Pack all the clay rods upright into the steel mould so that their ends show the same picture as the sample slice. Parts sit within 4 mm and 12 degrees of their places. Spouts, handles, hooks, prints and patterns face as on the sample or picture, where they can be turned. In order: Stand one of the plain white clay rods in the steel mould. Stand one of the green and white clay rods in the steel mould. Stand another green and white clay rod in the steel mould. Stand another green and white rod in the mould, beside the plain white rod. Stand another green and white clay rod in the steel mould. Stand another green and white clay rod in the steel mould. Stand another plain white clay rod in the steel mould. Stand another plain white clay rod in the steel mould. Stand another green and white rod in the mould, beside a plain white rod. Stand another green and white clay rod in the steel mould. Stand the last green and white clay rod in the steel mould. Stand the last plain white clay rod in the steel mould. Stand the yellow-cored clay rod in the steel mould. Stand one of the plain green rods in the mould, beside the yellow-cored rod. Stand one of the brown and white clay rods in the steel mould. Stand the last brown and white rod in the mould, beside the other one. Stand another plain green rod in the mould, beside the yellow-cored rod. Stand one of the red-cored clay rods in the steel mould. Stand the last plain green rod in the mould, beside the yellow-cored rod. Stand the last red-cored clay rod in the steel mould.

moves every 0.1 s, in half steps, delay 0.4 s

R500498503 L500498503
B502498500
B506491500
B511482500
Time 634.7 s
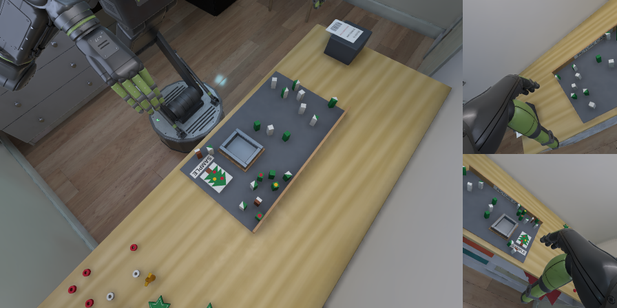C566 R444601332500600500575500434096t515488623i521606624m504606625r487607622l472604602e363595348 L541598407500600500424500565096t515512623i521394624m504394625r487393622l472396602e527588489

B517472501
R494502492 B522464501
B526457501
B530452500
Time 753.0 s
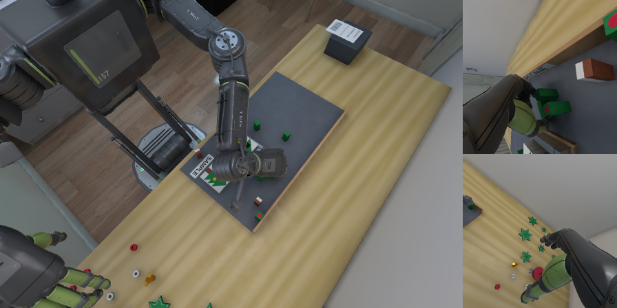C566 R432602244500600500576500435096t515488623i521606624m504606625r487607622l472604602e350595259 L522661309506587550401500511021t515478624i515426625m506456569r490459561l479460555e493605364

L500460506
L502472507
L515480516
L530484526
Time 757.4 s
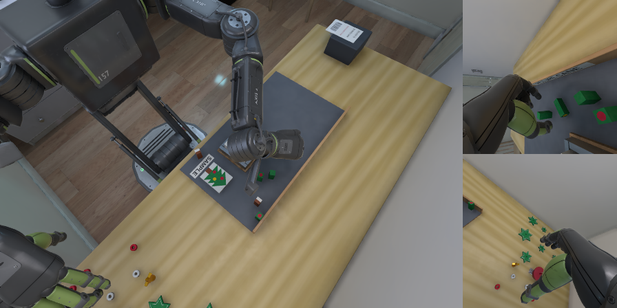C566 R432602244500600500576500435096t515488623i521606624m504606625r487607622l472604602e350595259 L531650316507586550401501512030t515484625i515422625m506456574r490460566l479461560e500599372

L493496505506540500500m500500501r500500501
L493494505507548498500t500496500i500503500l500500501
L492494506505552497500t500496500i500505500
L491498508505556497500t500496499i500504499m500500499r500500499l500500499
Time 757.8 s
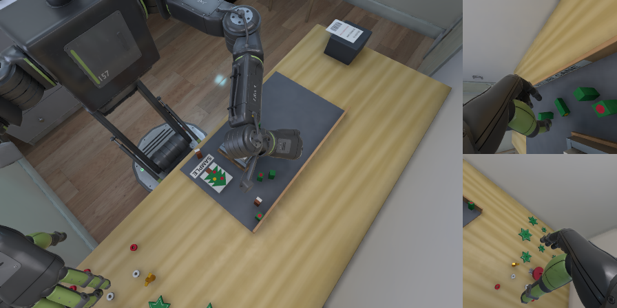C566 R432602244500600500576500435096t515488623i521606624m504606625r487607622l472604602e350595259 L530650317515585550404501528020t515478625i515428625m506456574r490460566l479461559e503598375

L491498508505556497500t500498500i500503500m499500500r500501500l501500500e523486547
L491496508505554497500t500496499i500503499m500500499r500500499l500500499e520484547
L491496508504554495500t500500501i500500501m500500501r500500501l500500501e521488555
L492500509502556494500t500497500i500502500m500500499r500500499l500500499e520492557
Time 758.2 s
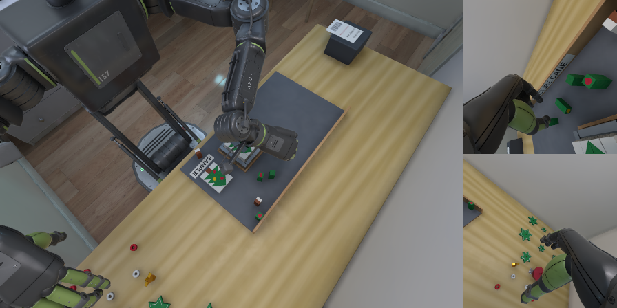C566 R432601244500600501576500435096t515488623i521606624m504606625r487607622l472604602e350595259 L530649317534582545420501559014t515473624i515433625m506456574r490460566l479461559e508595385

L492500509502556494500t500501500i500498500m500500501r500500501l500500501
L494500510502556494500t500501500i499500500
L494500510501556493500t500502500
L496502510501554493500
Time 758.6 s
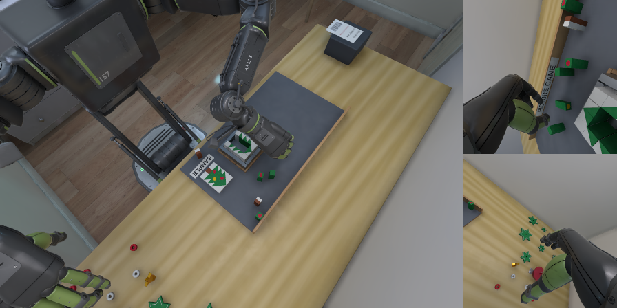C566 R432601244500600501576500435096t515488623i521606624m504606625r487607622l472604602e351596259 L528649317556579527455501590010t515471624i516434625m506457574r490460566l479461559e513592397

L498502509500546494500
L496502507500536494500e503496537
L498504506500524497500
L499502504500514500500
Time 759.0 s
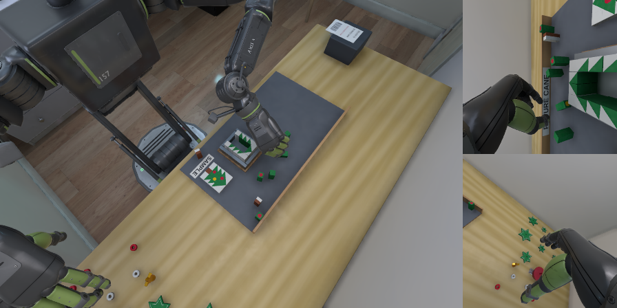C566 R432602244500600500576500435096t515488623i521606624m504606625r487607622l472604602e350595259 L528649318566575506491501600012t515472624i515433625m506457574r490460567l478461560e516592411

L500500503500506500500
hold
hold
hold
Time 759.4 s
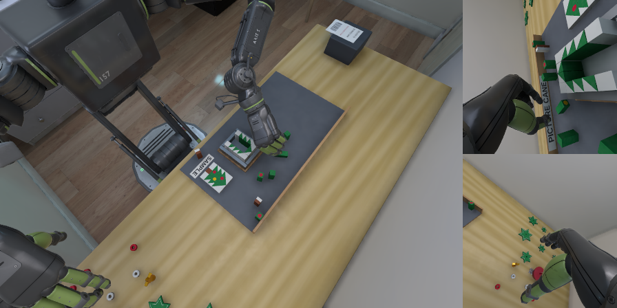C566 R432602244500600500576500435096t515488623i521606624m504606625r487607622l472604602e351596259 L527650318567573492511500599012t515473624i515433625m506457574r490460567l478461560e516592417

hold
L500510503
L500524503500502500500
L502534501
L502536501
L500534503
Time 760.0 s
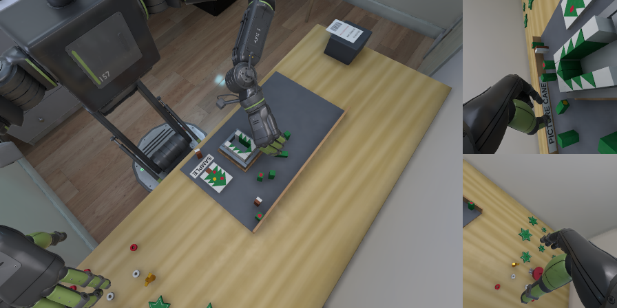C566 R432601244500600500576500435096t515488623i521606624m504606625r487607622l472604602e351596259 L528651318567573492511500599012t515473624i515433625m506457574r490460567l478461560e516592417

L500528503
L502522501499502502500
L500516500
L500506503
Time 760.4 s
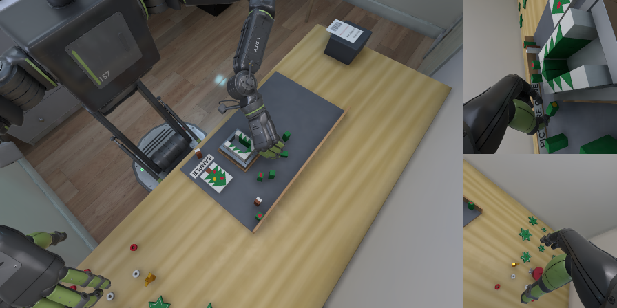C566 R432602244500600500576500435096t515488623i521606624m504606625r487607622l472604602e351596259 L528659318567573492512500599012t515473624i515433625m506457574r490460567l478461560e517597416

hold
hold
hold
Lt500495500i501505500
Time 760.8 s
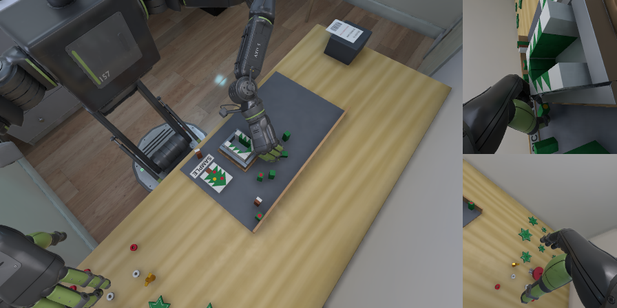C566 R432602244500600500576500435096t515488623i521606624m504606625r487607622l472604602e351596259 L528662318567574491513501599012t515473624i515433625m506457574r490460567l478461560e517600416

hold
Lt500495500i501506500
Lt500496500i500505500
Lt500496500i500506500
Lt500497499i500504499m500500499r500500499l500500499
Lt501496498i501504498m500500497r500500497l501500497
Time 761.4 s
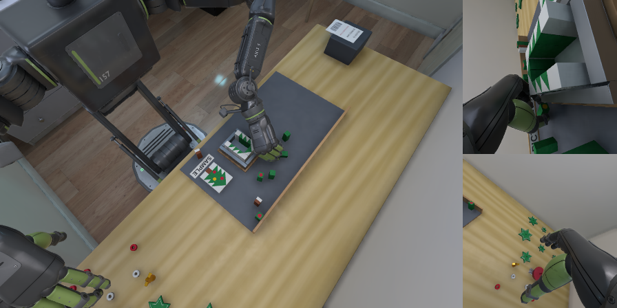C566 R432602244500600500576500435096t515488623i521606624m504606625r487607622l472604602e351596259 L528662318567574491513501599006t515468624i516438626m506457575r490460567l478461560e517600416

hold
Lm500500497r500500497l501500497
Lt500496499m500500497r500500497l500499498
L499496502
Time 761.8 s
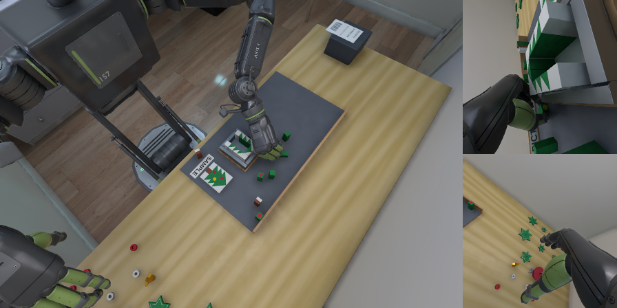C566 R432602244500600500576500435096t515488623i521606624m504606625r487607622l472604602e351596259 L528662318567574491513501599004t515468625i515440626m506456574r490460566l478461560e517600416

L499494502
L499488502m500500498r499499499l500499499
L500482503
L500476503
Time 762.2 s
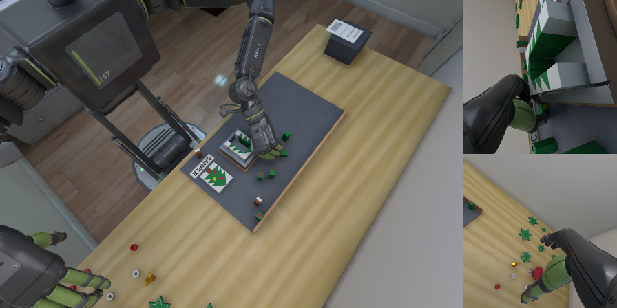C566 R432602244500600500576500435096t515488623i521606624m504606625r487607622l472604602e351596259 L528662318567574491513501599004t515468624i516440625m506456570r490460562l479461556e517600416

L500474503
L499478502e500482500
L499484502500500503500
L500488503501498511500
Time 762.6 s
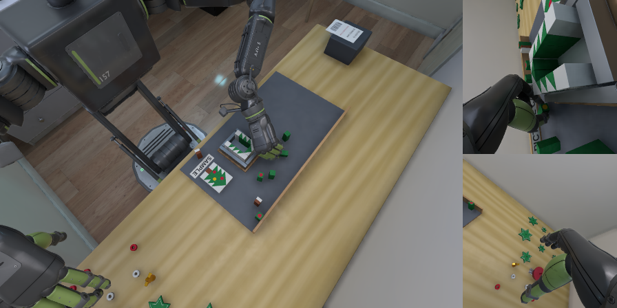C566 R432602244500600500576500435096t515488623i521606624m504606625r487607622l472604602e351596259 L528660318567574491513501599004t515468624i516440625m506456568r490459561l478459555e517598417

L503492503504496522500
L503488503505496534500
L504486501504494544500
L506486502504492551500
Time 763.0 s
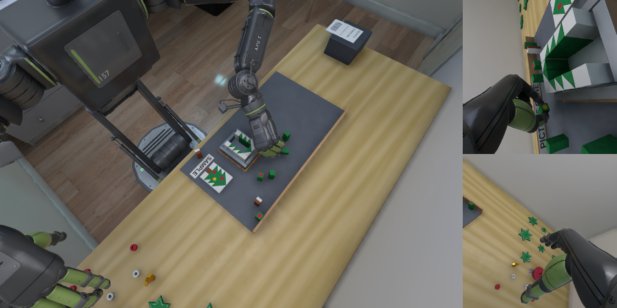C566 R432602244500600500576500435096t515488623i521606624m504606625r487607622l472604602e350595259 L528656318564576492512501599004t515468624i516440625m506456568r490459561l478459555e516595417

L506486502502492555500
L506488502501492557500
L506490502503492558500
L505492504503494558500
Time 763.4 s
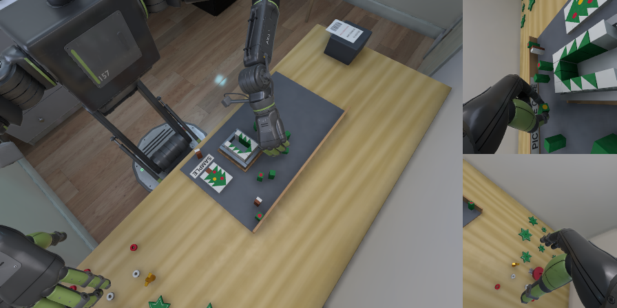C566 R432602244500600500576500435096t515488623i521606624m504606625r487607622l472604602e350595259 L528655318543590496509500600004t515468624i516440625m506456568r490459561l478459555e516589417

L503492503500494558500
L502494504500492555500
L500496506500492555500
L502500504498492557500
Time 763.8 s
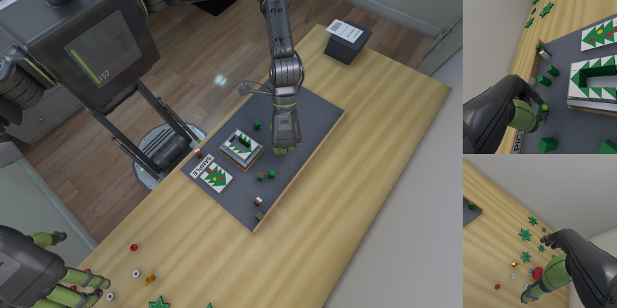C566 R432602244500600500576500435096t515488623i521606624m504606625r487607622l472604602e350595259 L528653318497600500503500600004t515468624i516440625m506456568r490459561l478459555e516594416

L502504504498492557500
L502508504498494551500
L502508504497496543500
L500508503498496530500
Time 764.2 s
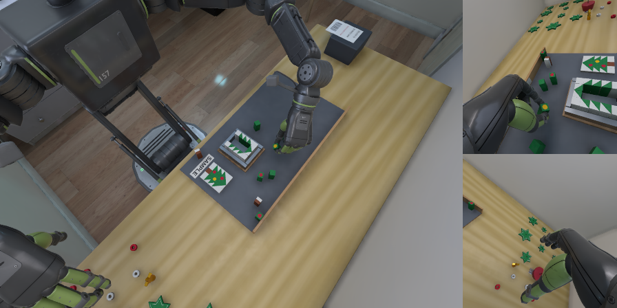C566 R432601244500600500576500435096t515488623i521606624m504606625r487607622l472604602e350595259 L527652319456590498497501600004t515468624i516440625m506456568r490459561l478459555e516603411

L500506503500496518500
L499504504499498510500
hold
hold
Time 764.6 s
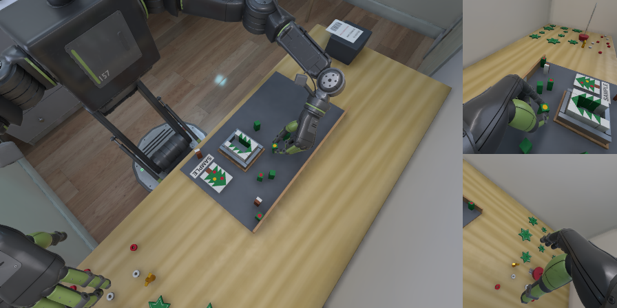C566 R432602244500600500576500435096t515488623i521606624m504606625r487607622l472604602e350595259 L527653319430571494493501600004t515468624i516440625m506456568r490459561l478459555e514611404

hold
L499504502503500500500
L500510500
L500512500503500500500
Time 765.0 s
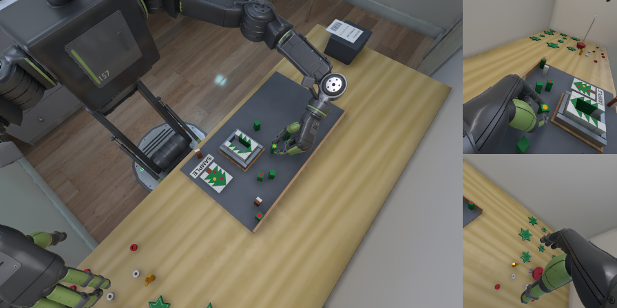C566 R432601244500600500576500435096t515488623i521606624m504606625r487607622l472604602e350595259 L527654319427568494492501600004t515468624i516440625m506456568r490459561l478459555e513613403

L499508502503500500500
L497504503
L497500503501500498500
hold
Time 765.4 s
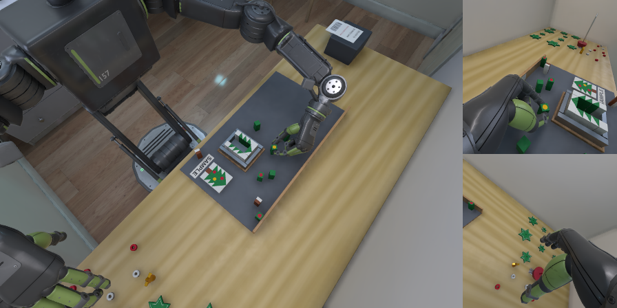C566 R432602244500600500576500435096t515488623i521606624m504606625r487607622l472604602e350595259 L527656319427568495492499600004t515468624i516440625m506456568r490459561l478459555e513613401

hold
L499500502t501498500i500502500
L499502502t499500500i500501500
L499502502t500502500i500498500
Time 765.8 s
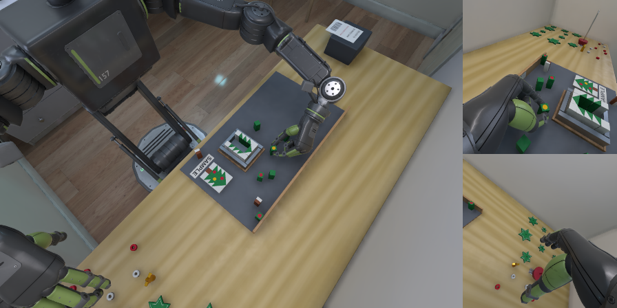C566 R432602244500600500576500435096t515488623i521606624m504606625r487607622l472604602e350595259 L527657319427568496492498600004t515468624i516440625m506456568r490459561l478459555e513613401

Lt500503500i500497500
L497496503500500497500
L497490503499500492500t500501500i499498500m500500501r500500501l500500501
L496484502500500479500i499498500m500501503r500500502l500501502
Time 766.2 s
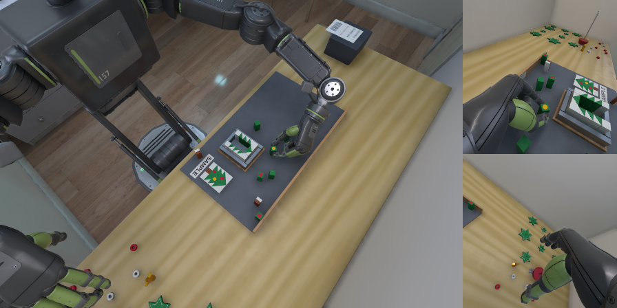C566 R432602244500600500576500435096t515488623i521606624m504606625r487607622l472604602e350595259 L527657319427568496492498600006t515469624i516439626m506456568r490459561l478459555e513614401

L493480502502500464500m500501504l501502503
L490476502503500454500r500500502l501501503
L487476502503502447500m500500502r500500502
L487478502502502443500m500500502r500500502l500500502
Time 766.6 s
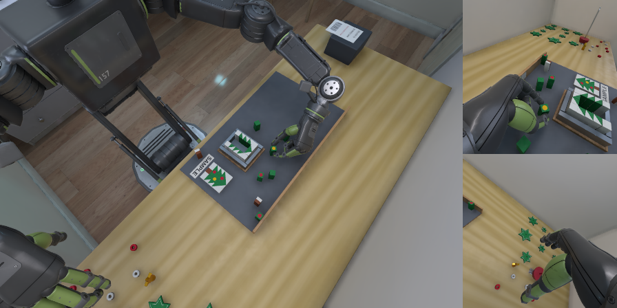C566 R432602244500600501576500435096t515488623i521606624m504606625r487607622l472604602e350595259 L526656319435576496492498600009t515471624i515436626m507457570r490459562l478460556e514612404

L487482502502500443500r500500502
L487486502502500449500m500499502
L490490502503502457500
L495494503502502470500
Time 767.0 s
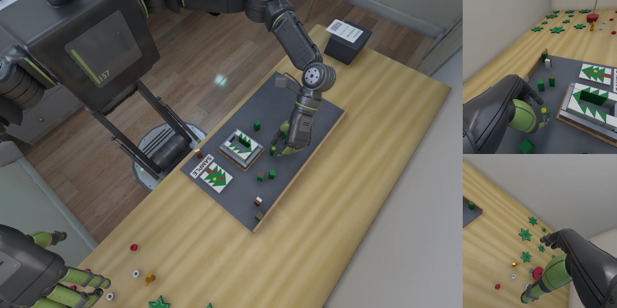C566 R432601244500600500576500435096t515488623i521606624m504606625r487607622l472604602e350595259 L526653319465594498492499600009t515471624i515435626m507457573r490459564l479461559e516601415

L496496505501500480500
L497496503499500489500
hold
hold
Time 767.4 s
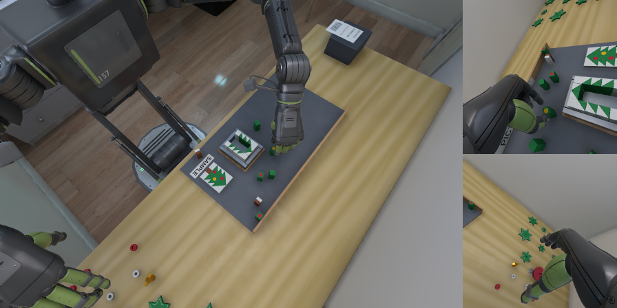C566 R432602244500600500576500435096t515488623i521606624m504606625r487607622l472604602e350595259 L525651319497600500492500600010t515471624i515435626m507456574r490459566l478461560e516593418

hold
L502508501500504503500
L502516501500506503500
L502518501
L502514501500502500500
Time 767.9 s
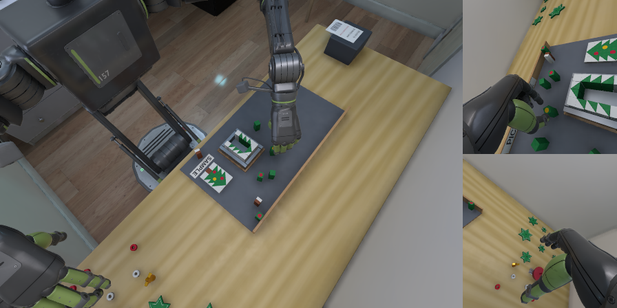C566 R432602244500600500576500435096t515488623i521606624m504606625r487607622l472604602e350595259 L525651319502600499492501600010t515471624i515435626m507456574r490459566l478461560e516592419

hold
L497500503
hold
hold
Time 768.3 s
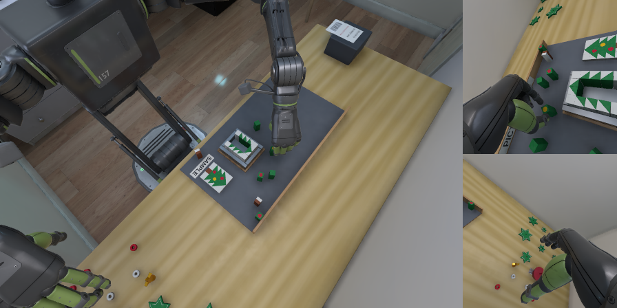C566 R432602244500600500576500435096t515488623i521606624m504606625r487607622l472604602e350595259 L526654319500600500495500600010t515471624i515435626m507456574r490459566l478461560e516594418

L499502502t500495500i500506500
L499504502
Li501507500
Lt500499500i500503499
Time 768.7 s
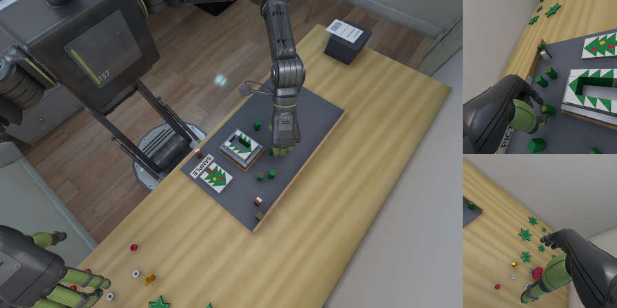C566 R432601244500600500576500435096t515488623i521606624m504606625r487607622l472604602e350595259 L525655319500600500495500600010t515471624i515435626m507456574r490459566l478461560e517595418

L500496503t501496499i501506498m500500498r500500499l501500498
L500494503i501505498m500500497r500500497l501500497
L500486503500496500500t501493498i501506498m500500497e499486502
L499478502500492500500t500494499i501505499m500500497r500500497l500499498
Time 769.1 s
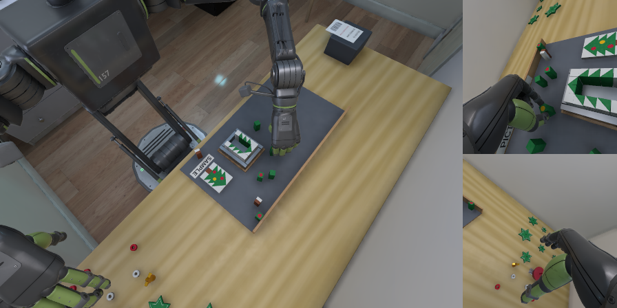C566 R432602244500600500576500435096t515488623i521606624m504606625r487607622l472604602e350595259 L525656319500600500495500600005t515468625i515440626m507456574r490459566l478461560e517595418

L493462502500484500500
L486450504500474500500m500500497l500499498
L472446505500464500500
L459450507500458500500
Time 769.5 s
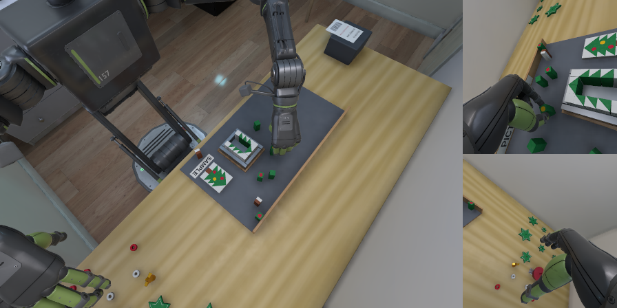C566 R432602244500600500576500435096t515488623i521606624m504606625r487607622l472604602e350596259 L526654319500600500493500600004t515468624i516441626m507456572r490459563l479461557e516593418

L448460508500456500500
L441470507500454500500e490458481
L438480507500454500500
L438488507500456500500
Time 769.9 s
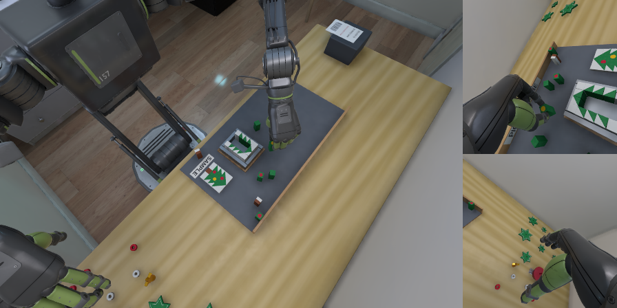C566 R432601244500600500576500435096t515488623i521606624m504606625r487607622l472604602e350595259 L521644319501600500472500596004t515467625i516440626m507456568r490459561l478460555e515584419

L441500507500460503500
L448510508499464502500
L466512505500474500500
L485512505500484500500
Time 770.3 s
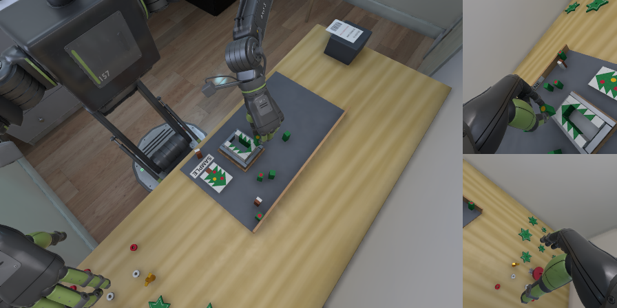C566 R432602244500600500576500435096t515488623i521606624m504606625r487607622l472604602e350595259 L509639321501600500442501582004t515467625i516440626m507456568r490459561l478460555e513577414

L496506505
hold
hold
Lt501494498r500499499
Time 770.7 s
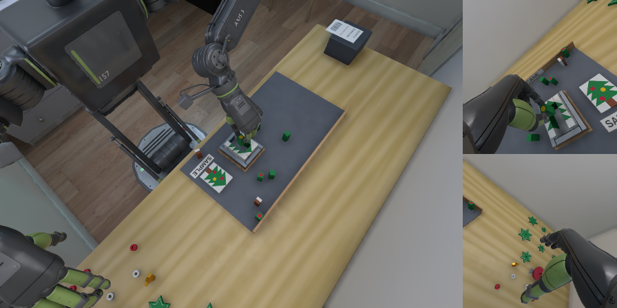C566 R431602244500600501576500435096t515488623i521606624m504606625r487607622l472604602e350595259 L500641322501600500424501565004t515467625i516440626m507456568r490459561l478460555e512576407

L499498502502498501500
L500498500502494504500
L501500498503492505500
L501508498502494504500
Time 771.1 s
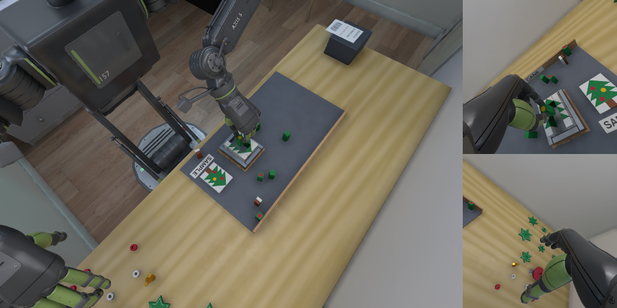C566 R432602244500600500576500435096t515488623i521606624m504606625r487607622l472604602e351595259 L500641322501600500424501565004t515467625i516440626m507456568r490459561l478460555e512576407

L500516503e500502494
L500524503
L497528500
L497532500
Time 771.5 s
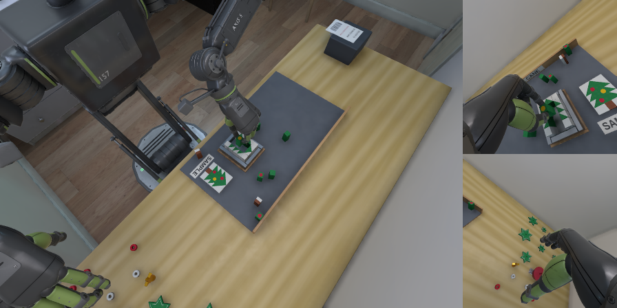C566 R432602244500600500576500435096t515488623i521606624m504606625r487607622l472604602e350595259 L500642321498600502421498562004t515467624i516440626m507456568r490459561l478460555e512577405

L497530500
L499524502
L499518502
hold
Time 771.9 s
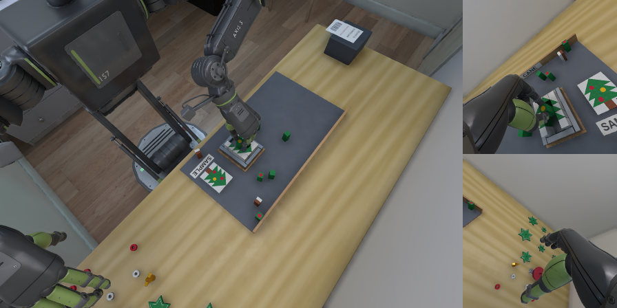C566 R432602244500600500576500435096t515488623i521606624m504606625r487607622l472604602e350595259 L499649321498600501421497562004t515467624i516440626m507456568r490459561l478460555e512579404

hold
hold
L500502503t501497499i500503499
L500504503t499500500i500501500
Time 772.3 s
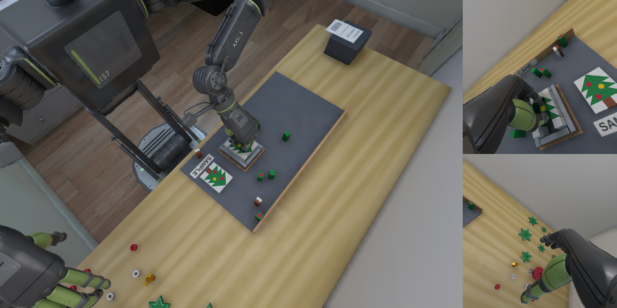C566 R432602244500600500576500435096t515488623i521606624m504606625r487607622l472604602e350595259 L499653320498600501421497561004t515467624i516440626m507456568r490459561l478460555e513582402

Lt500502500i500498500
Lt500504500i500496500
L500496503t501504500i500495500
L500494503t500502500i499495500
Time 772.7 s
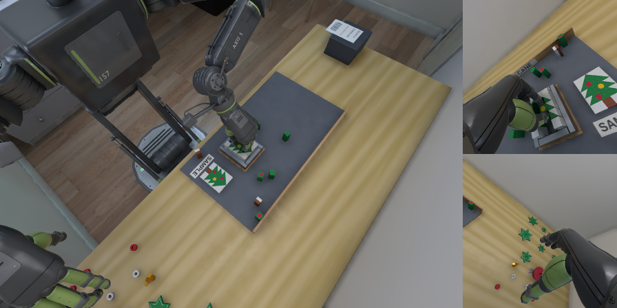C566 R432602244500600500576500435096t515488623i521606624m504606625r487607622l472604602e350595259 L499653320498600501421497561005t515468624i516440626m507456568r490459561l478460555e513582402

L500488503500502500500i499496500
L500482506500508500500
L508474518498516499500i500500499m500500502r500500502l500500502
L518472531498524499500i500501500m500501503l500501503e505484555
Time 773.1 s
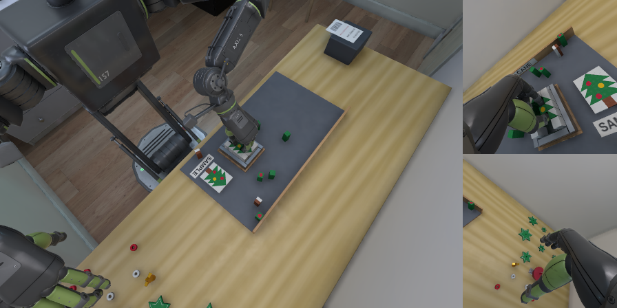C566 R432602244500600500576500435096t515488623i521606624m504606625r487607622l472604602e350595259 L499653320498600501421497561010t515472624i516436626m507456568r490459561l478460555e513582403

L529480546498526499500i500501500m500501504r500500502
L535490557498526499500i500501500r500500502l501501503
L538500560498528499500m499500502r500500502
L537504558498528499500m499499502r500500502
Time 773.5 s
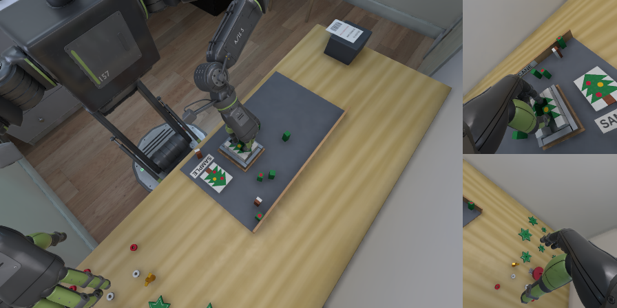C566 R432602244500600501576500435096t515488623i521606624m504606625r487607622l472604602e350595259 L501649323499600501428498570011t515472624i515434626m507456570r490459562l478460557e514579410

L533510553498528499500
L527512545498526499500r500501501e493514563
L518512531498520499500e493506542
L510510516498514499500r500501501
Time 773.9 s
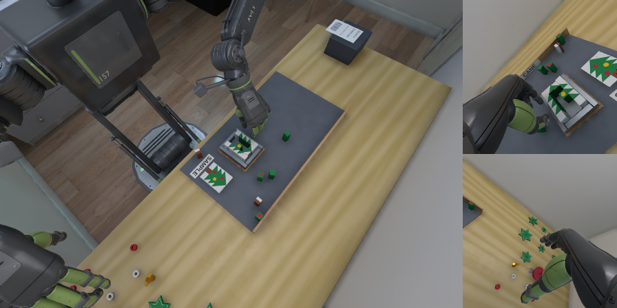C566 R432601244500600500576500435096t515488623i521606624m504606625r487607622l472604602e350595259 L509648335500600501444500583011t515472624i515435626m506457573r490459565l479461559e514582429

L502506507
L499500502500502500500
L499498502
hold
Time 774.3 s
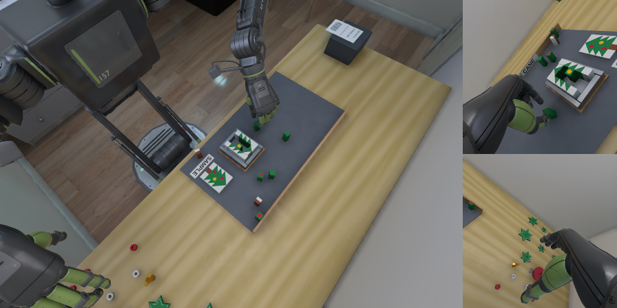C566 R432602244500600500576500435096t515488623i521606624m504606625r487607622l472604602e350596259 L514651342501600499457501590011t515472624i515435626m506456574r490460566l479461559e513584439

L499500502
L497506500501500498500
L498514499501502498500
L500516500
L500512500
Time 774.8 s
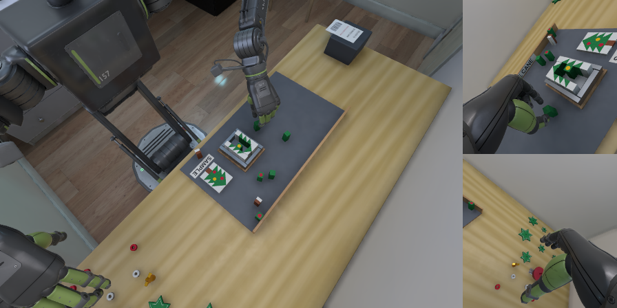C566 R432601244500600500576500435096t515488623i521606624m504606625r487607622l472604602e351596259 L514652342501600500459501591011t515472624i515435626m506456574r490460566l479461559e513584439

L499506502
hold
hold
hold
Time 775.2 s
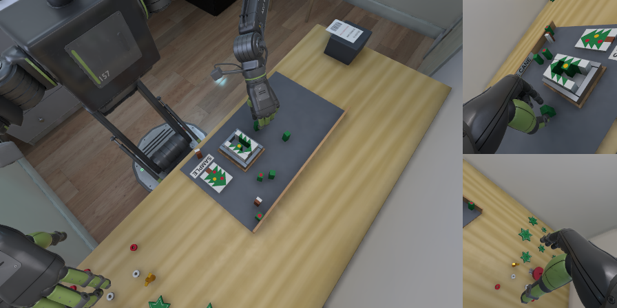C566 R432602244500600500576500435096t515488623i521606624m504606625r487607622l472604602e351596259 L514655342502600500460500591011t515472624i515435626m506456574r490460566l479461559e514586438

L500500503t500495500i500506500
L502502501
Lt500495500i500506500
Li501506500
L499496502t501496499i501505499r500500499
L499492502t501495498i501505498m500500497r500500497l500500498
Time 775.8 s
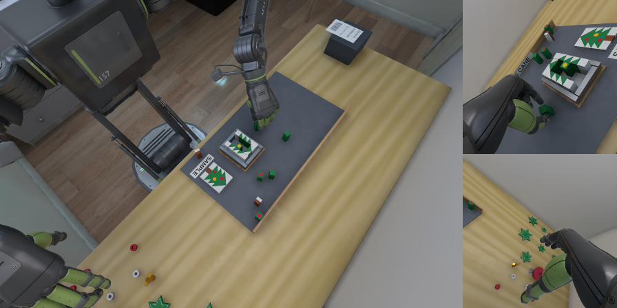C566 R432601244500600500576500435096t515488623i521606624m504606625r487607622l472604602e351596259 L514655342502600500459501591007t515469625i515437626m506456574r490460566l479461559e514586438

L497486503501498498500
L499480502503492497500m500500497r500500497l500500497
L495464496502484494500t500496499i500504499m500500497r500499498
L488450487505480491500
